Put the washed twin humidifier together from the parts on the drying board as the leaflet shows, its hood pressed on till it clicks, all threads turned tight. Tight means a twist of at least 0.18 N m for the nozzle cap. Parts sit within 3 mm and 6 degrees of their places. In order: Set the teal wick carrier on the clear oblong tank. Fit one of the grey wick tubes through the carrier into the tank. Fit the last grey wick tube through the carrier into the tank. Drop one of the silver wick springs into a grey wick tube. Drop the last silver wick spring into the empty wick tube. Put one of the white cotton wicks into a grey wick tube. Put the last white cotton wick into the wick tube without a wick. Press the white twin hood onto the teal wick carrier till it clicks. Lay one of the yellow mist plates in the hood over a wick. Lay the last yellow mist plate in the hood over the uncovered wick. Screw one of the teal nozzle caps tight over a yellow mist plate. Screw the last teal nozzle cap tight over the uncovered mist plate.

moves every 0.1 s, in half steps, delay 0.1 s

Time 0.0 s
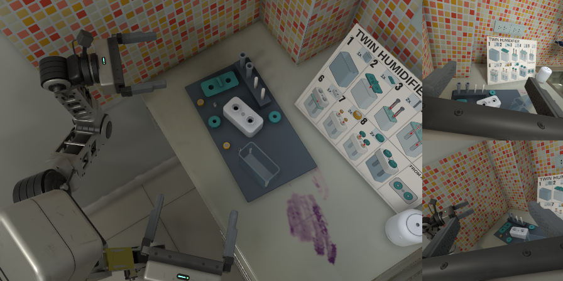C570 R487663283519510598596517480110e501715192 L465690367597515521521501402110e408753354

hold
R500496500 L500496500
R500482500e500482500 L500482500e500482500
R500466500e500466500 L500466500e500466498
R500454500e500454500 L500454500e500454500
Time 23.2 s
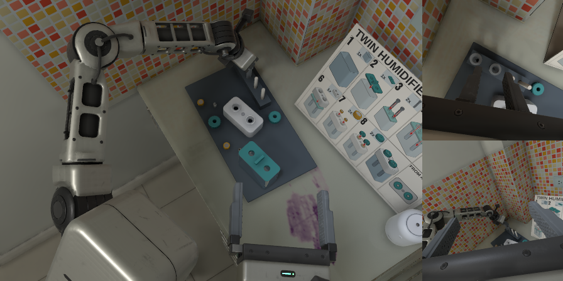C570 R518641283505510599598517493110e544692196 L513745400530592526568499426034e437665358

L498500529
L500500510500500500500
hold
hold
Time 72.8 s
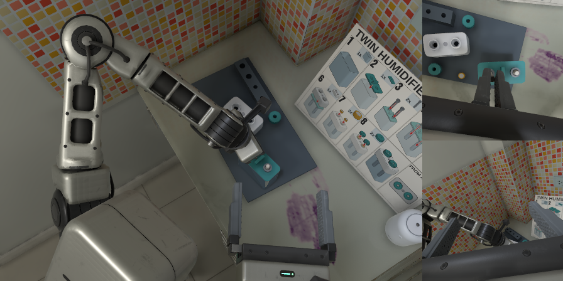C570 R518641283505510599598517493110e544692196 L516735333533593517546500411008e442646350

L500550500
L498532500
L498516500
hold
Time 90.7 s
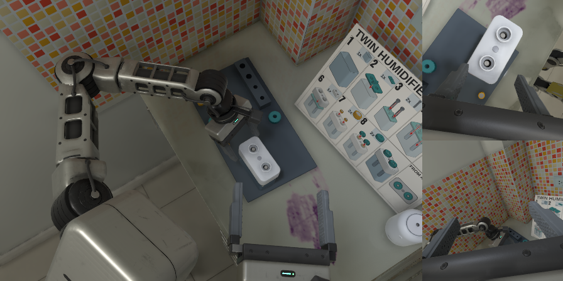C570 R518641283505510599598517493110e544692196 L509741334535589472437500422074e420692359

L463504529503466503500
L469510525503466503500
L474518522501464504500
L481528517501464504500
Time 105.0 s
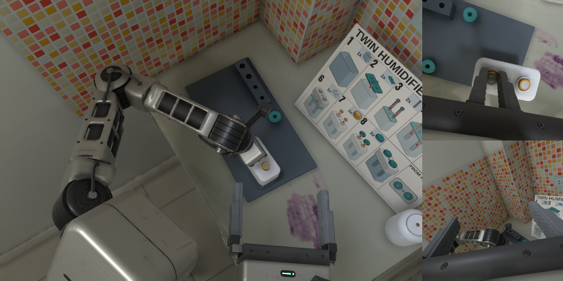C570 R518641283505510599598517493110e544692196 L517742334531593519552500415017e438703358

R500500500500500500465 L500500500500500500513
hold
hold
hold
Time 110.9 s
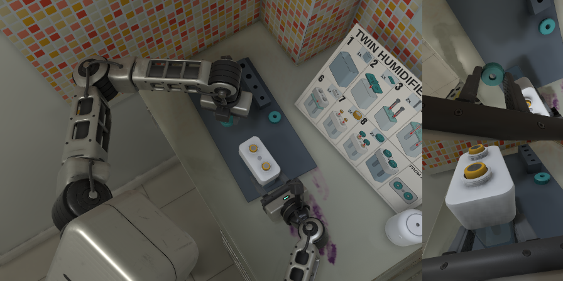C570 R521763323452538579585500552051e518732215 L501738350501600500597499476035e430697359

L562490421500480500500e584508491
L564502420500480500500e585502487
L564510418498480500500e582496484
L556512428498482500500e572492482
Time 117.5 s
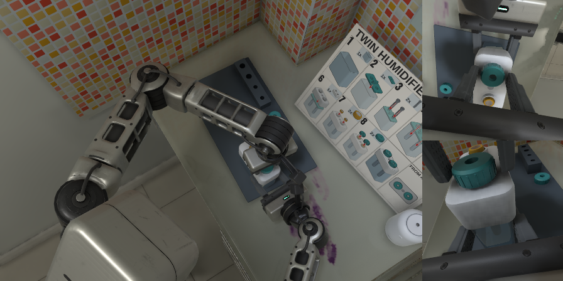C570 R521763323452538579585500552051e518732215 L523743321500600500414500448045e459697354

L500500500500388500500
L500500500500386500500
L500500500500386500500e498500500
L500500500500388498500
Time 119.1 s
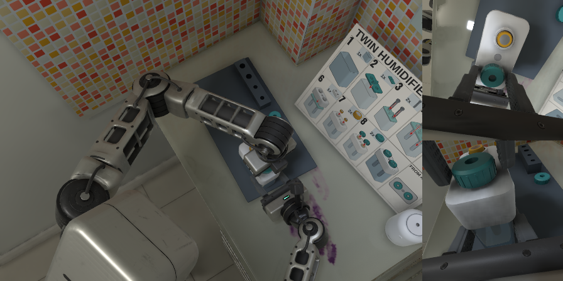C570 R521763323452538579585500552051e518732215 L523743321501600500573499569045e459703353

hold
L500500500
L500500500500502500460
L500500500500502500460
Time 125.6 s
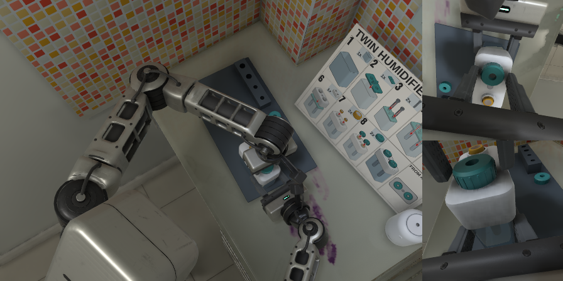C570 R521763323452538579585500552051e518732215 L523743321500600500412500452045e459697354

hold
L500500500500500500500
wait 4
L500502500
hold
hold
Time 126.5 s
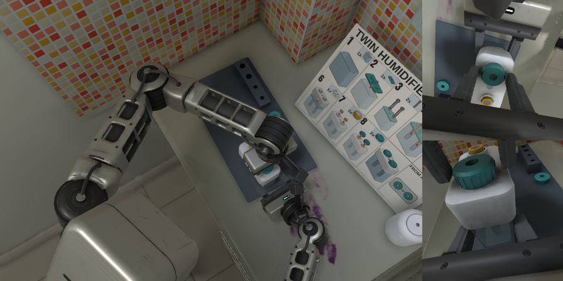C570 R521763323452538579585500552051e518732215 L523743321500600500413500451045e459697354

hold
L500500500500500500460
L500500500500500500460
L500500500500500500461
L500500500
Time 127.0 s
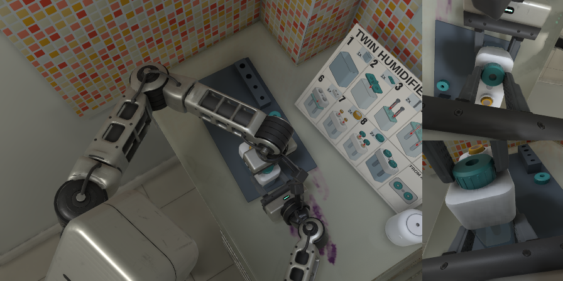C570 R521763323452538579586500552051e518732215 L523743321500600500413500451035e459697354

L500500500500520500500
L500500500500558500500
L500500500500584500500e502488502
L500500500500594500500
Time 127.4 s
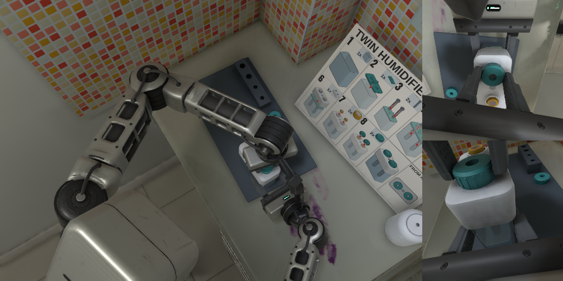C570 R521763323452538579586500552051e518732215 L523743321500600500403500476035e459697354

L500500500500594500500
L500500500500594500500
L500500500500594500500
L500500500500594500500
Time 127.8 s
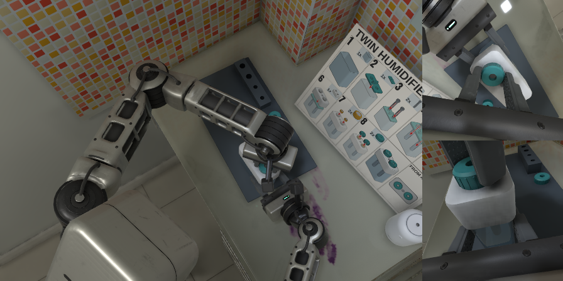C570 R521763323452538579586499552051e518732215 L523743321500600500410500544035e459695355

L500500500500594500500
L500500500500594500500
L500500500500588500500
L500500500502578500500
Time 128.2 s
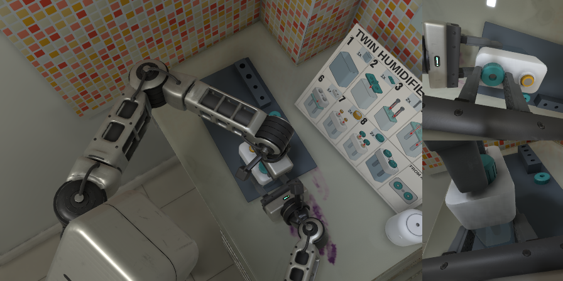C570 R521763323452538579586500552051e518732215 L523743321500600500458500591035e459695355

L500500500502570500500
L500500500500568500500
L498500500500562500500
L498500500500552500500
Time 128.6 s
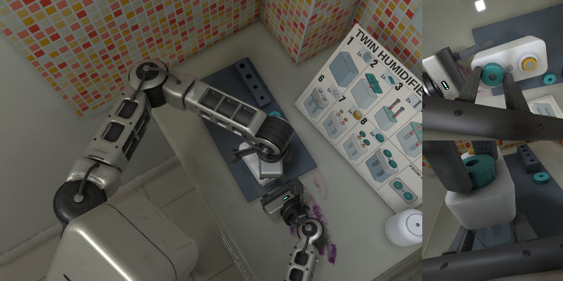C570 R521763323453538580586500551051e518732214 L523743321500600500507500600036e459694355

L500500500500536500500
hold
hold
hold
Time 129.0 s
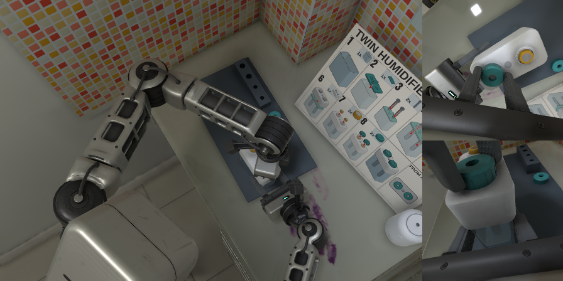C570 R521763323453538580586500551051e518732214 L523743321500600500526500597035e459694355

L500500500500502500510
L500500500500502500509
hold
hold
L500498500
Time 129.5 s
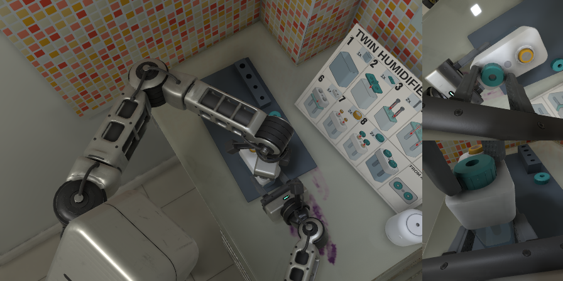C570 R521763323452538579586500552051e518732215 L523743321500600500527500596044e459694355

L500494500
L500492500500476500500
L500496500500434500500
L500500500500402500500
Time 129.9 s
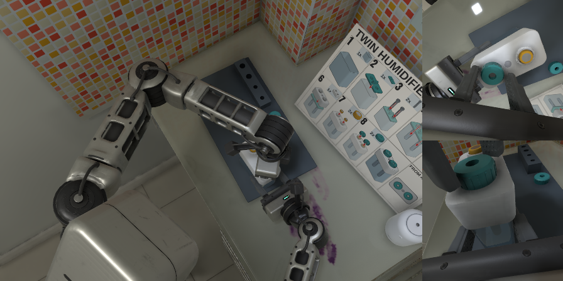C570 R521763323452538579586500552051e518732215 L523742321500600500514500599044e459694355

L500500500500392500500e502498500
L500500500500390500500
L500500500500390500500
L500500500500390500500
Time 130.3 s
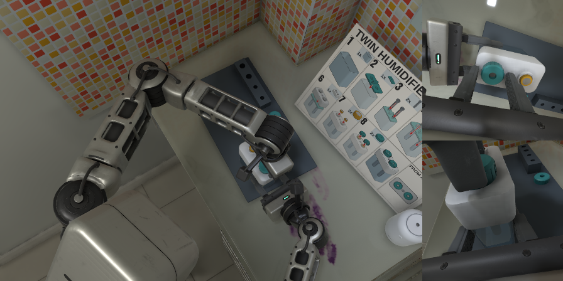C570 R521763323452538579586500552051e518732215 L523742321500600500440500580044e459694355

L500500500500392500500
L500500500500392500500
L500500500500390500500
L500500500500390500500
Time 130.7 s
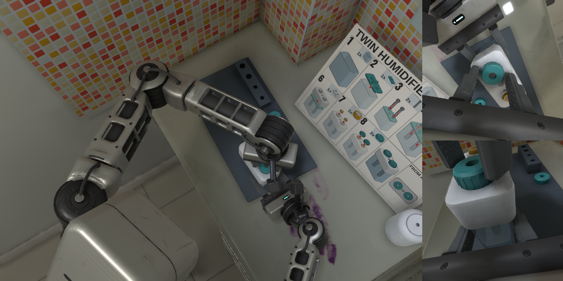C570 R521763323452538579586500552051e518732215 L523742321500600500401500512044e459695354

L500500500500390500500
L500500500500390500500
L500500498500390500500
L500500498500390500500
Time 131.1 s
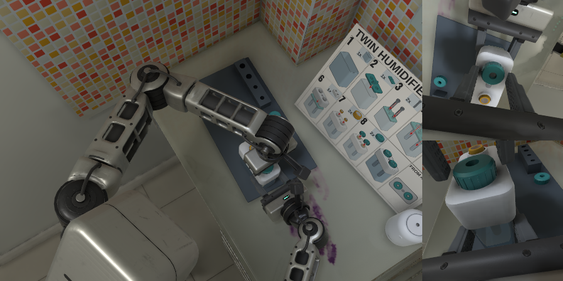C570 R521763323452538579586500552051e518732215 L523742321500600500423500436044e459696354

L500500500500390500500e500498500
L500500500500390500500
L500500500502390500500
L500500500502392500500
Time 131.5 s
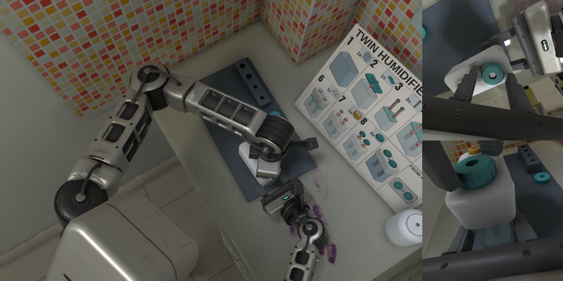C570 R521763323452538579586500552051e518732215 L523742321500600500493500400044e459697354

L500500500500392500500
L500500500500390498500
L500500500500390498500
L500500500500390500500
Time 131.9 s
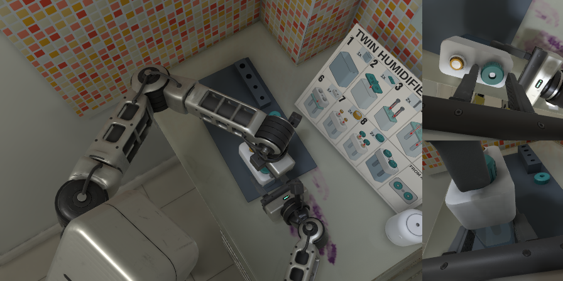C570 R521763323452538579586500552051e518732215 L523742321501600500567500426044e459698354

L500500500500390500500
L501490504500414500500
L502472510500456500500
L507466533500482500500
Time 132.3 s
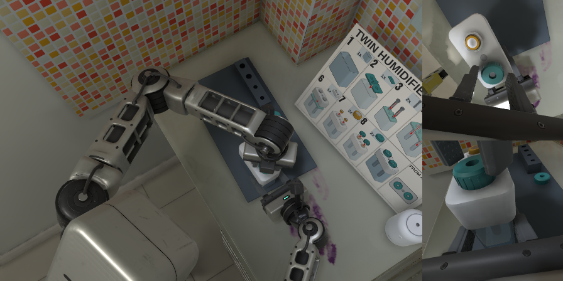C570 R521763323452538579586500552051e518732215 L523740321500600500599500484044e459700353

L513478569500486500500
L519492594500482500500
L523498603500480500500
L522508600500480500500
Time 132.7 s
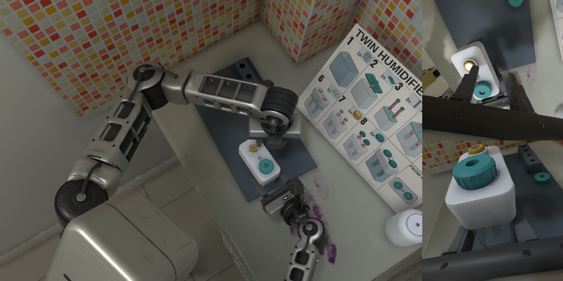C570 R521763323452538579586500552051e518732215 L526736336500600500600500496044e458697355

L521526596500478500500
L519550584502478500500
L515574566502480500500
L512588553502480500500
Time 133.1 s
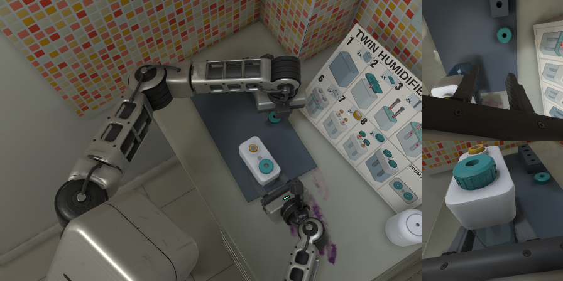C570 R521763323452538579586500552051e518732215 L531744356500600500599500513044e459697354

L510594547500480500500
L509586539500482500500
L507568529502486500500
L504542518502492500500
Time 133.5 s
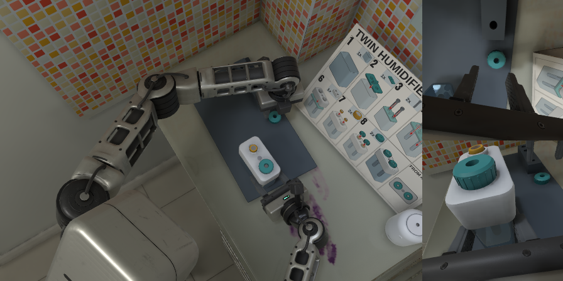C570 R521763323452538579586500552051e518732215 L533762365499600499596501526044e462703352

L502518508
hold
hold
hold
L502518500500500500504
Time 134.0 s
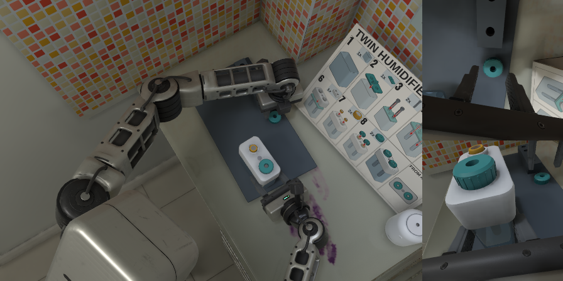C570 R521763323452538579586500552051e518732215 L533766367500600500596500528044e463705350

L504534499
L503538497
L502528500
L500516500
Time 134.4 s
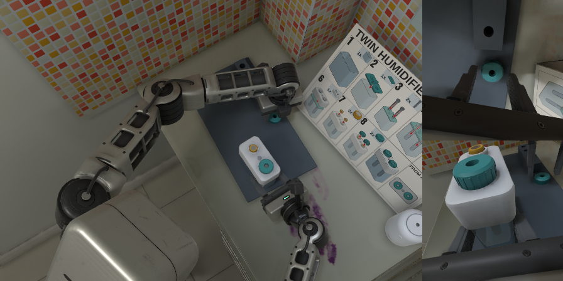C570 R521763323452538579585500552051e518732215 L534771366500600500596500528048e464707349

L500506500
hold
hold
L498500500500500500460
L498500500500500500460
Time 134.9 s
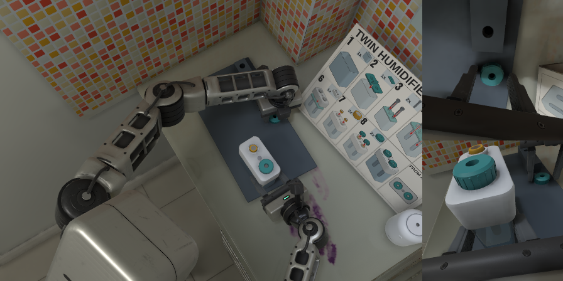C570 R521763323452538579585500552051e518732215 L534773366500600500596500528048e465708349

L500500500500500500461
hold
L500488498
L497468497500498500500
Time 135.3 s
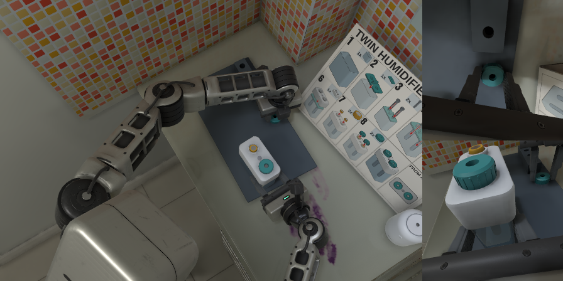C570 R521763323452538579585500552051e518732215 L534773366500600500596500528035e464708349

L495442489500494498500
L489420480500490500500
L486406474500488500500
L486404472498488500500
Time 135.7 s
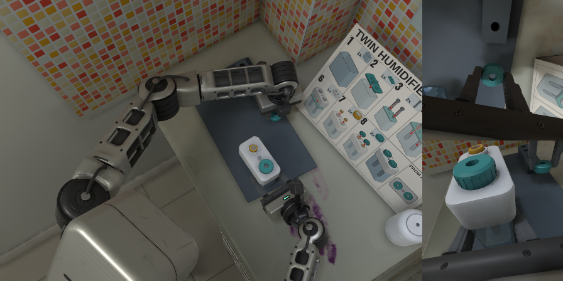C570 R521763323452538579585500552051e518732215 L532762364500600500595499532035e461704352

L485406469498488502500
L482408463498488502500
L475424450500488500500e480472513
L462448433500486500500
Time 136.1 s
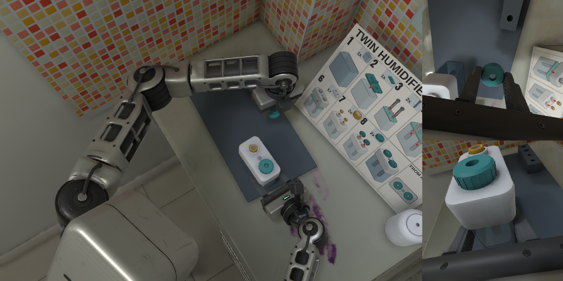C570 R521763323452538579585500552051e518732215 L529742357500600500591500540035e457697355

L457476419498486502500
L454500414498488502500
L458512423498490500500
L468512440498492500500
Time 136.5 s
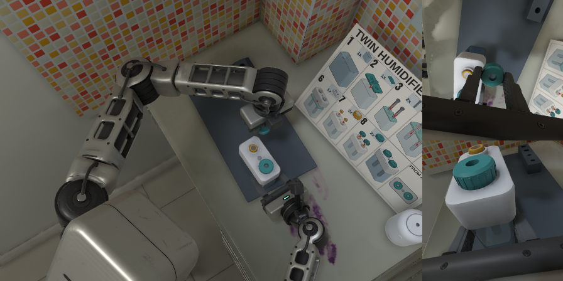C570 R521763323452538579585500552051e518732215 L520735342500600501587500549035e451696357

L481510459
hold
hold
L500500500
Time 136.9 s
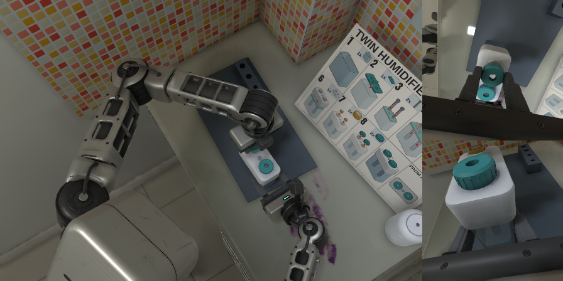C570 R521763323452538579585500552051e518732215 L515737333500600500585500552035e449697357

hold
L500506500
L500518502
L500524502
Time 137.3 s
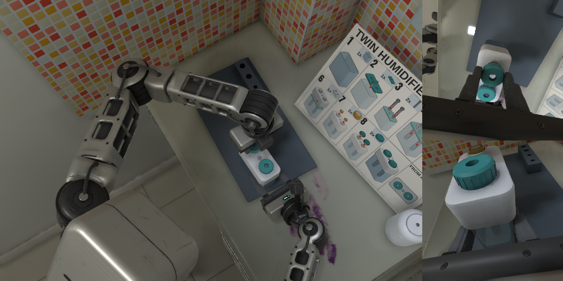C570 R521763323452538579585500552051e518732215 L515738333500600500585500552035e449697357

L500518500
L500514500
L500512500
L500510500500522500500
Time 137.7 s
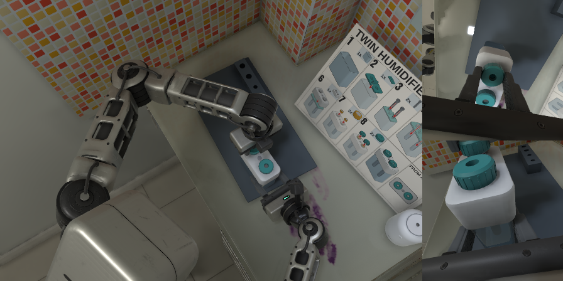C570 R521763323452538579585500552051e518732215 L515742333500600500585500552035e448699357

L500504500500562500500
L500502500500594500500
L500502500500604500500
L500502500500606500500
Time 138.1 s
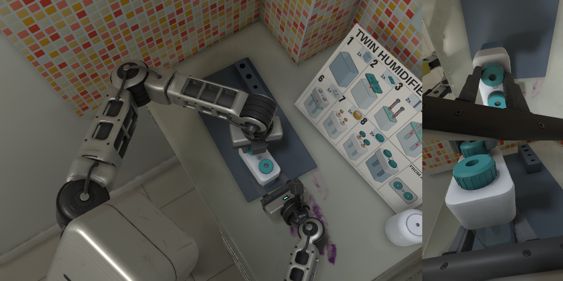C570 R521763323452538579586500552051e518732215 L515742333500600500600500506035e448698357

L500502502500606500500
L500502502498606500500
L500502500500604500500
L500502500500604500500
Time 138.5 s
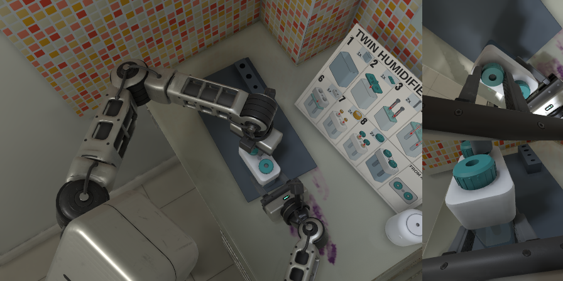C570 R521763323452538579586500552051e518732215 L515742333500600499575500434035e448698357

L502502500500606500500e500490502
L502502500500606500500
L502502500500606500500
L502502500500604500500
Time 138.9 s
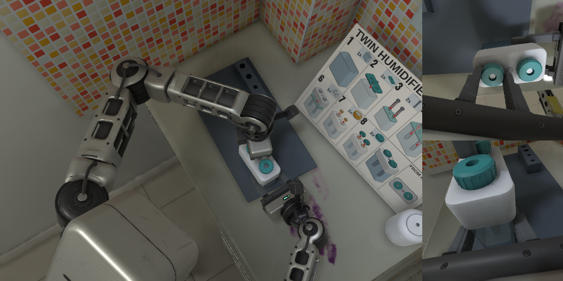C570 R521763323452538579586500552051e518732215 L516742333500600500508500400035e448696358

L502502500500604500500
L502502500498606498500
L500502500498606498500
L500502500500606500500
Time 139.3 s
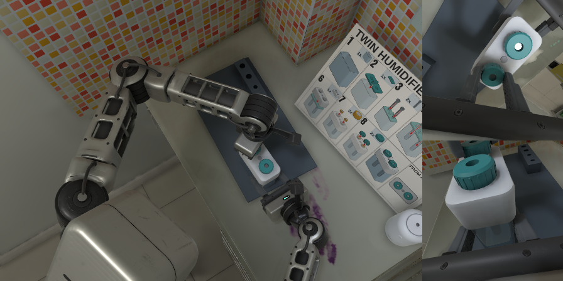C570 R521762323452538579586500552051e518732215 L516742333500600500436500423035e448696358

L500502500500606500500
L502502500500606500500
L500500500500604500500
L500500500500604500500
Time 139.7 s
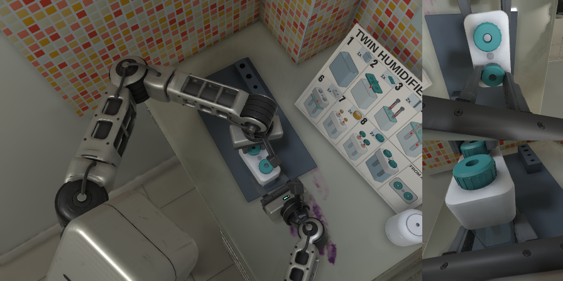C570 R521763323452538579586500552051e518732215 L516742333500600500400500499035e448695358

L500500500500606500500
L500500500498606500500e498488502
L500500500498604500500
L500500500500604500500
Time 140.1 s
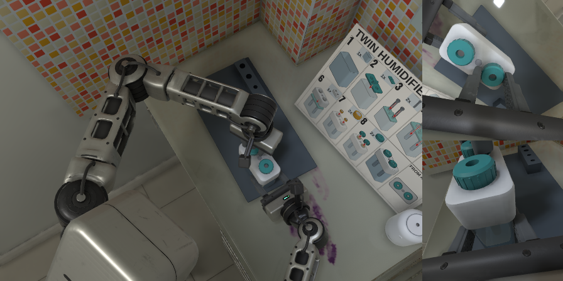C570 R521762323452538579586500552051e518732215 L515742333500600500428500569035e448694358

L500500500500606500500
L500500500500606500500
L500500500500606500500
L500500500500582500500
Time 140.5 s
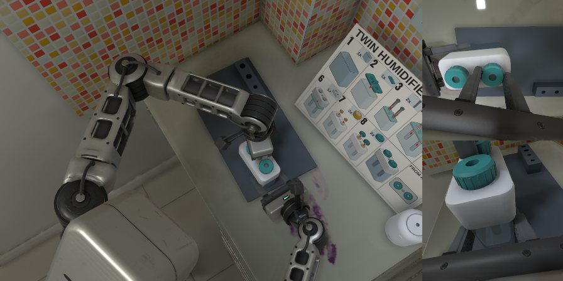C570 R521763323452538579586500552051e518732215 L515743333500600500487500599035e448694358

L500500500500540500500
hold
hold
L500500500500500500510
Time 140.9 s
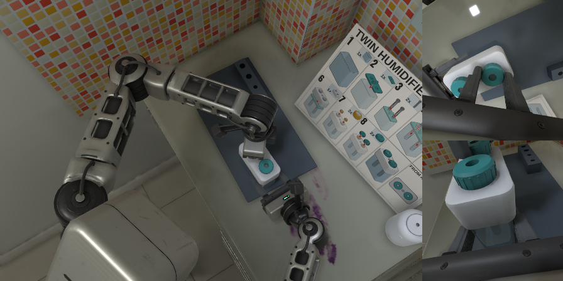C570 R521763323452538579586500552051e518732215 L515743333500600500515500599035e448693358

hold
hold
L500502500
L500504500500492500500
L500504500500454500500
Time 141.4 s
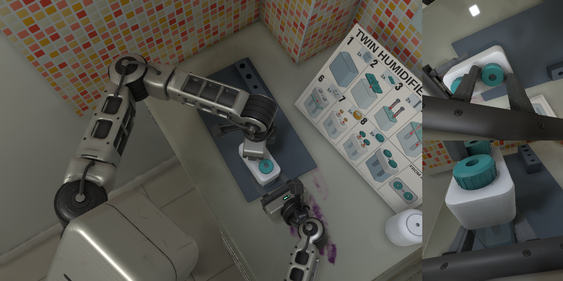C570 R521763323452538579586500552051e518732215 L515743333500600500514500599045e448693358

L500502500500414500500
L500500500500392500500
L500500500500388500500
L500500498500388500500
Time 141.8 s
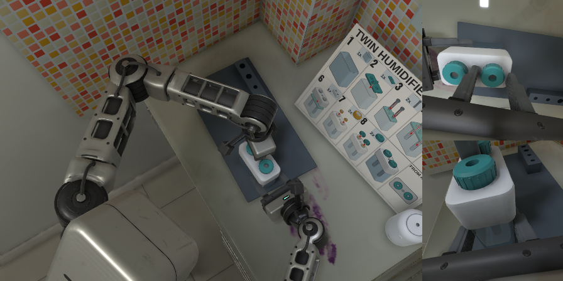C570 R521763323452538579586500552051e518732215 L515743333500600500453500589045e448694358

L500500498500388500500
L502500500500388500500
L502500502500388500500e502498500
L500500500500388500500
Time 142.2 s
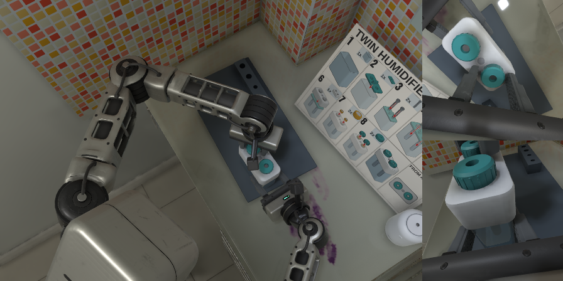C570 R521763323452538579586500552051e518732215 L516743333500600500403500526045e448695358

L500500500500386500500
L500500500500386500500
L500500502500388500500
L500500500500388502500
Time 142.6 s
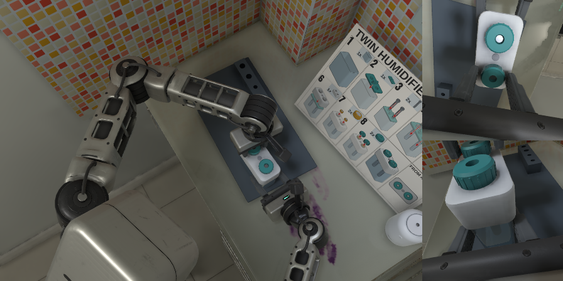C570 R521763323452538579586500552051e518732215 L516743333500600499416500446045e448696358

L500500500500388502500
L500500500502388500500
L498500502502388500500
L498500500500388500500e500498500
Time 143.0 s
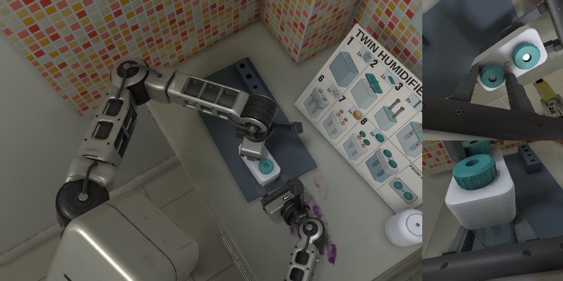C570 R521763323452538579586500552051e518732215 L516743333500600500482500402045e448697357

L500500500500388500500
L500500500500388500500
L500500500500388500500
L500500500500386500500
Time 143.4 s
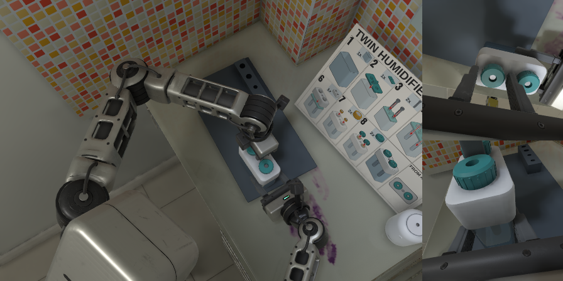C570 R521763323452538579586500552051e518732215 L515743333500600500560500420045e448697357

L500500500500386500500
L500500500500388502500
L500500500500388502500
L500500500500388500500
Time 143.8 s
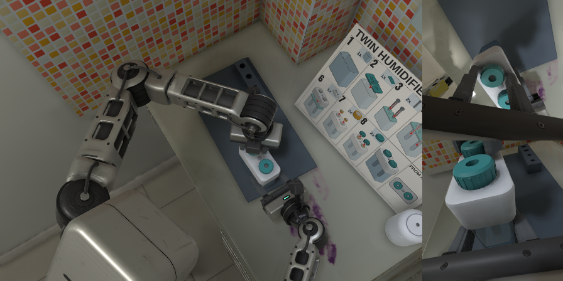C570 R521763323452538579586500552051e518732215 L516743333500600500600500491045e448699357

L500500500500388500500e498500500
L500500498500388500500
L500500498500394500500
L500500500500434500500
